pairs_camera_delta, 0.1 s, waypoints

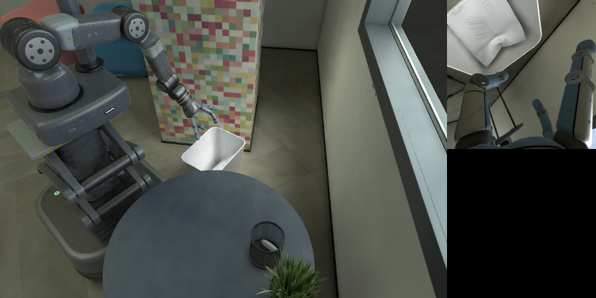R -60 -98 1236, 65 67 36, 68 -29 -68, 60, tips 0 -37 123, 96 0 109, 0 37 123, -94 0 110. Camera 1247, -2 -69 -72

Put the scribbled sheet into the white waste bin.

position x=-37 y=-41 z=-24 rotation rx=+3.9 ry=-7.0 rz=+7.3 grip=+1 thumb thumb_x=+0 thumb_y=+0 thumb_z=+0 index index_x=+1 index_y=+0 index_z=-1 middle middle_x=+0 middle_y=+0 middle_z=+0 ring ring_x=-3 ring_y=+0 ring_z=-3
